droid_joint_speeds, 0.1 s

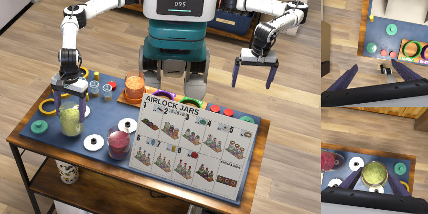R joints 94 41 -86 52 -98 87 -152, 642 -411 131, 20 -6 -98, -31 -95 0, 90. L joints 108 52 -92 92 102 -102 41, 481 298 197, 0 0 -100, 0 -100 0, 128. Torso joints 378. Base. Camera 1689 -67 1318, -69 0 -73, -4 100 4

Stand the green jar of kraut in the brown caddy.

[0.10, 0.01, 0.03, 0.74, 0.01, 0.22, 0.72, 0.40, 0.00, 0.00, 0.00, 0.01, 0.00, 0.00, 0.00, 0.00, 0.000, 0.000, 0.000, 0.00]
